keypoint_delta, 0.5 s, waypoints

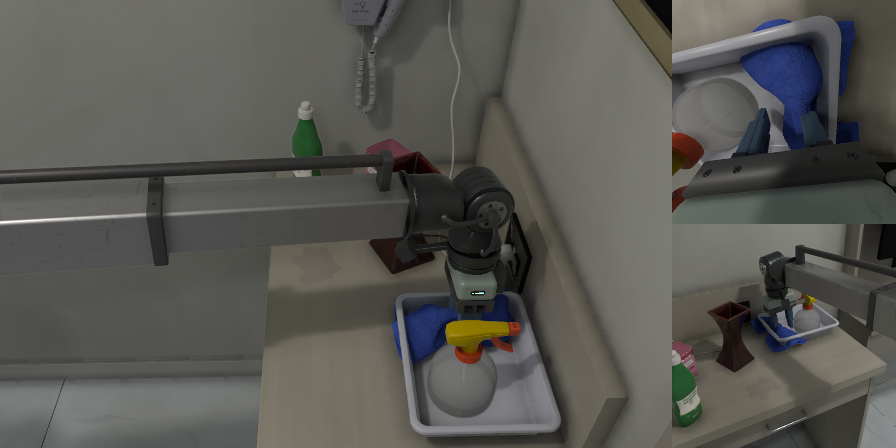R 184 721 586, 0 99 -14, -3 14 99, 42. Camera 1444, 0 66 75, 100 -1 0

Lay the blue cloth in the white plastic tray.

R486408516500497482499502518
